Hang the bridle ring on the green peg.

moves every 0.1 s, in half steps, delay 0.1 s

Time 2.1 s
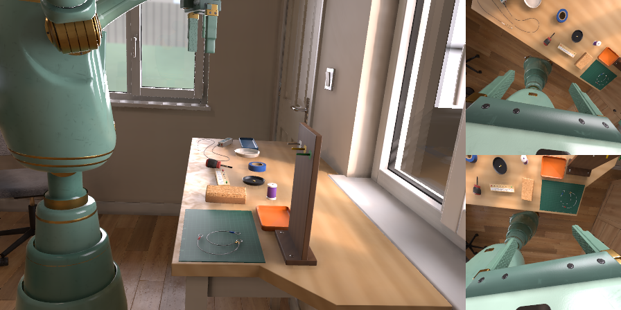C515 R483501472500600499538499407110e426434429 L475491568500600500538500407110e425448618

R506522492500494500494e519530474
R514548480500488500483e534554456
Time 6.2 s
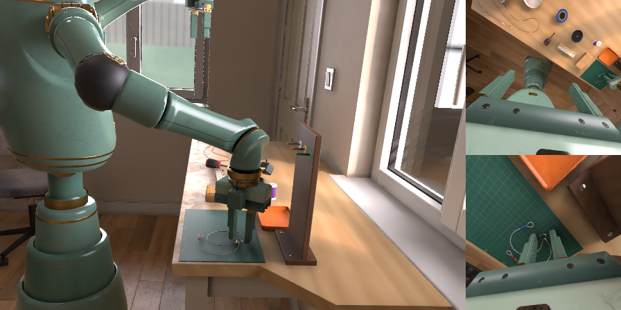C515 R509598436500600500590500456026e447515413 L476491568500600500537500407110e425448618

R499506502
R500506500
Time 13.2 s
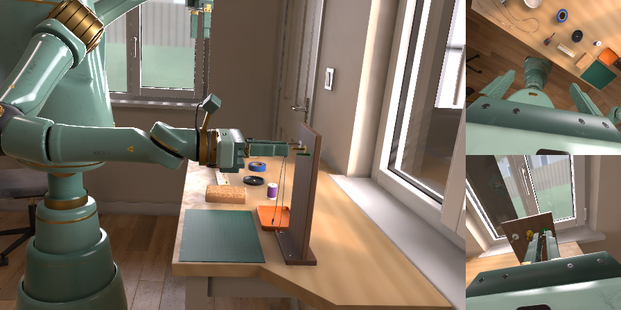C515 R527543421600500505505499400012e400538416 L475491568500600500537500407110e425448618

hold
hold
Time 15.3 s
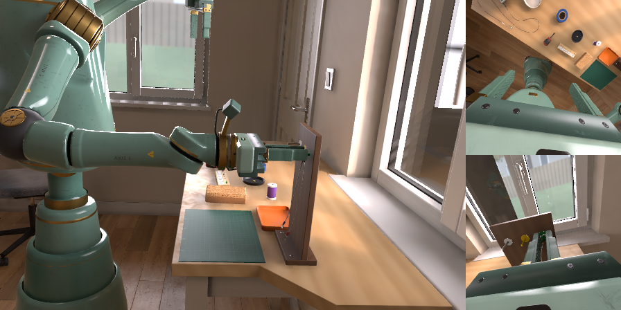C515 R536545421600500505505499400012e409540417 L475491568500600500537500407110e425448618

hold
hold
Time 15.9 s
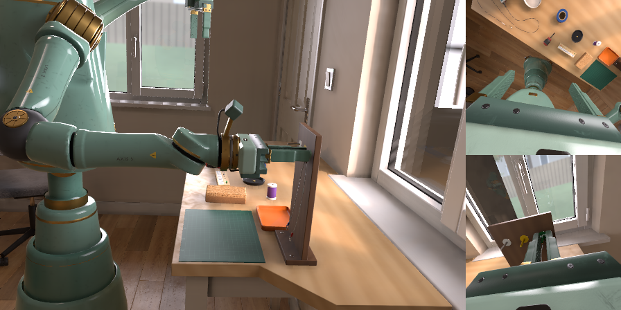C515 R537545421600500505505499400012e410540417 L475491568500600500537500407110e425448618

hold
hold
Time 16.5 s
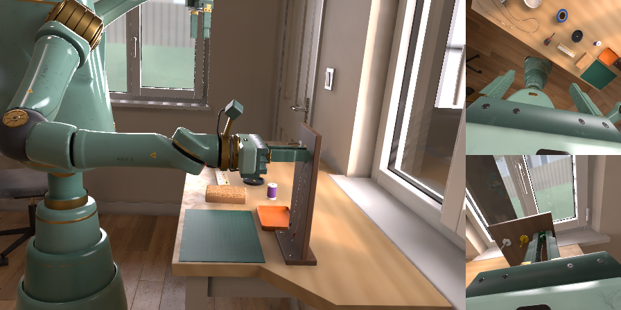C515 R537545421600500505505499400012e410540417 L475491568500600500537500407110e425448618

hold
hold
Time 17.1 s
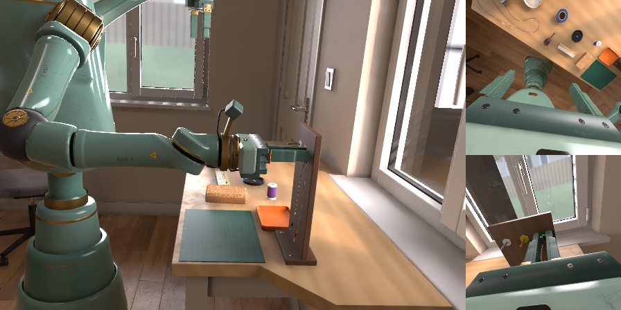C515 R537545421600500505505499400012e410540417 L475491568500600500537500407110e425448618

hold
hold
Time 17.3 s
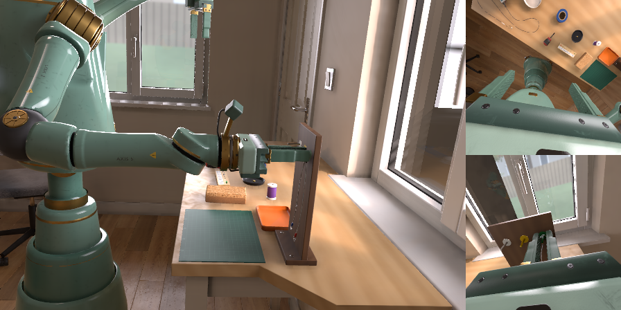C515 R537545421600500505505500400025e410540417 L475491568500600500537500407110e425448618

hold
R491500499
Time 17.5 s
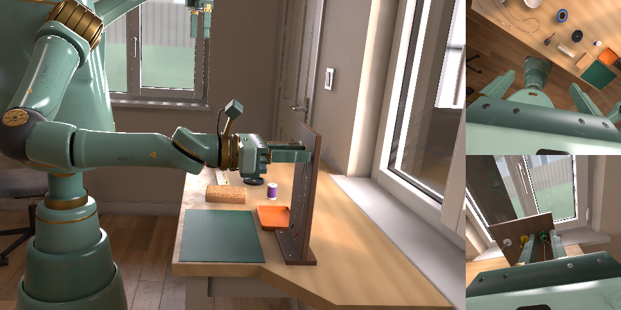C515 R537545421600500505505500400026e410540417 L475491568500600500537500407110e425448618

R474500499
R454500499500500500506
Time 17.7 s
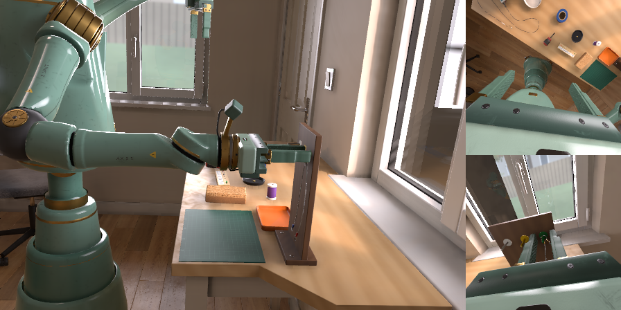C515 R536545421600500505505500400026e409540417 L476491568500600500537500407110e425448618

R441498500
R451498500
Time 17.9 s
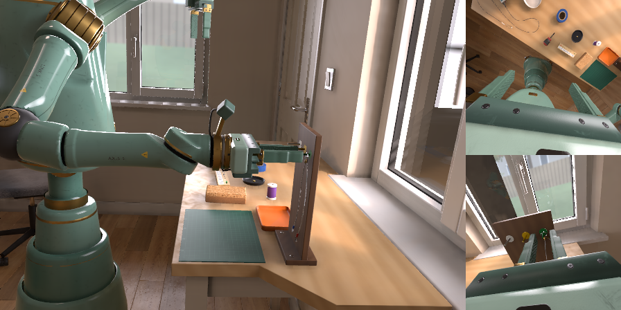C515 R532545420600500505505499400028e405540417 L476491568500600500537500407110e425448618

R476500500
hold
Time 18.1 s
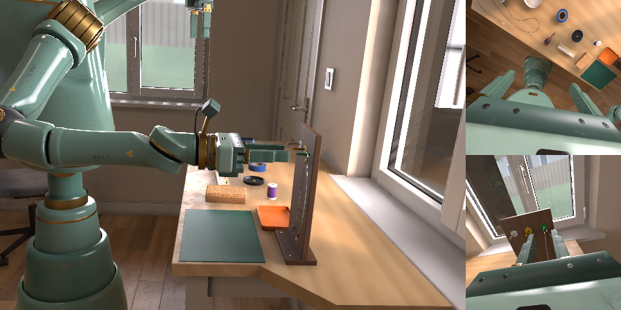C515 R526545420600500505505499400032e399540418 L475491569500600500537500407110e425448618

R500502500e498492496
Re501486488
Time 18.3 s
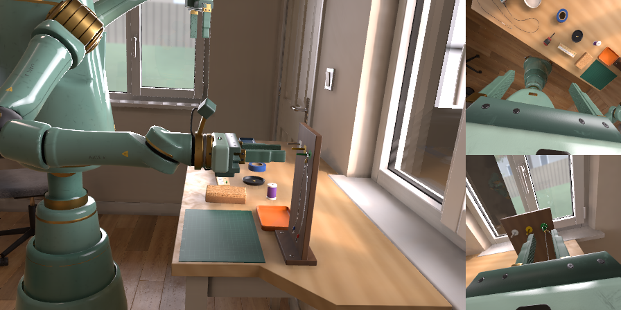C515 R525545420600500505505500400032e398540418 L475491569500600500537500407110e425448618

R497500500500500500500e502478484
Re506468477
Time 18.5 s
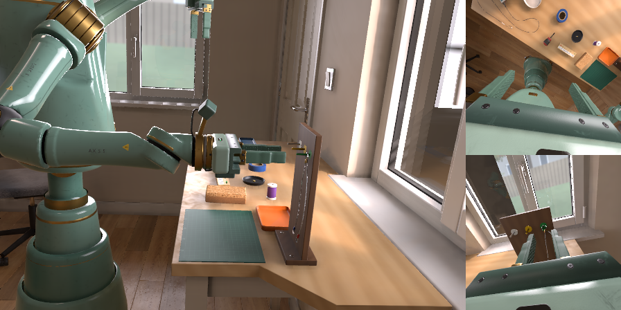C515 R525545420600500505505499400032e398539417 L476491569500600500537500407110e425448618

R500500500e510450465
R500502500502500501500e517430456
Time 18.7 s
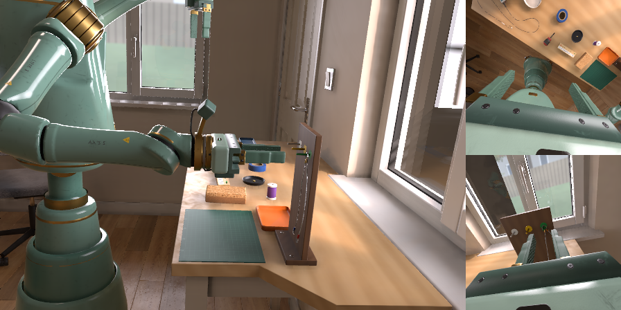C515 R525545420600499505505499400032e399536415 L475491568500600500537500407110e425448618

R498502499502500501525e522418455
R474500499e496442475
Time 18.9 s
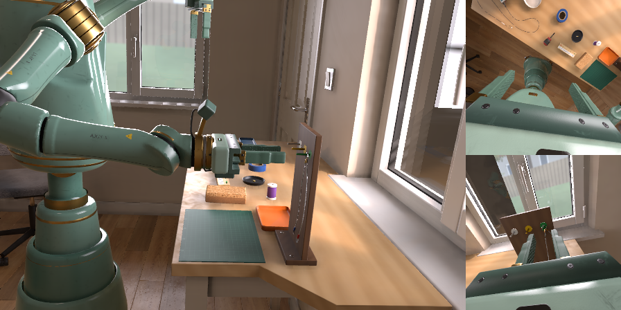C515 R525545420600500505505499400032e400529410 L475491568500600500537500407110e425448618

R447500499500502500517e455476498
R440498499e444490507
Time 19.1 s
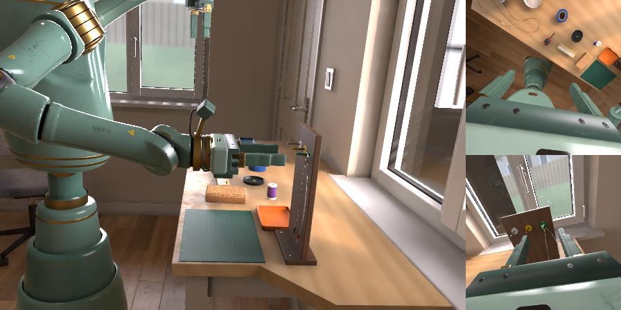C515 R523545420600500505505500400057e401521407 L476491568500600500537500407110e425448618

R451498500
R473498500
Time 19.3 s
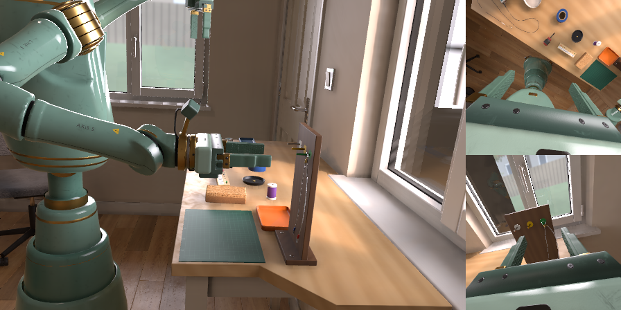C515 R517545420600500504504500400070e394520408 L475491569500600500537500407110e425448618

hold
hold
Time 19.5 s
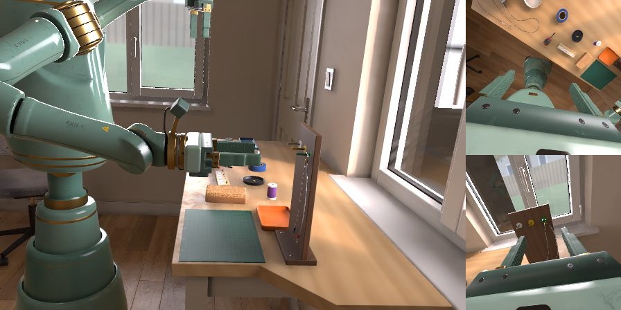C515 R513545420600500504504500400070e391520408 L475491569500600500537500407110e425448618

hold
hold
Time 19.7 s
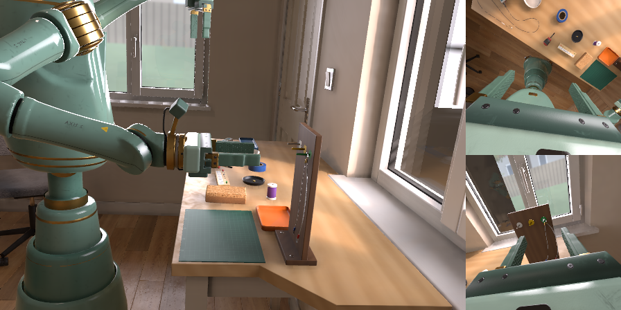C515 R513545420600500504504500400070e391520408 L476491568500600500537500407110e425448618

hold
hold
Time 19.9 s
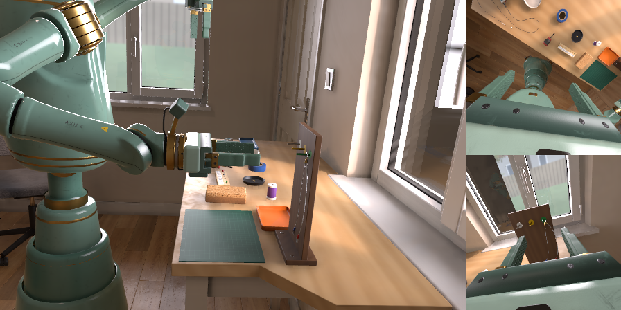C515 R513545420600500504504500400070e391520408 L475491568500600500537500407110e425448618

hold
hold
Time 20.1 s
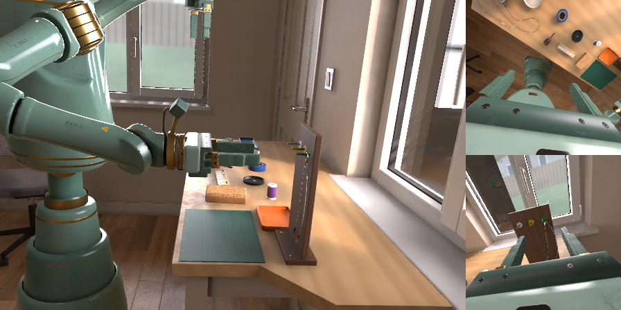C515 R513545420600500504504500400070e391520408 L475491568500600500537500407110e425448618

hold
hold
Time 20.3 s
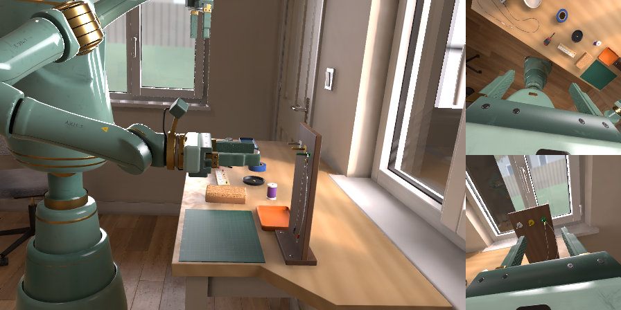C515 R513545420600500504504500400070e391520408 L475491568500600500537500407110e425448618

done
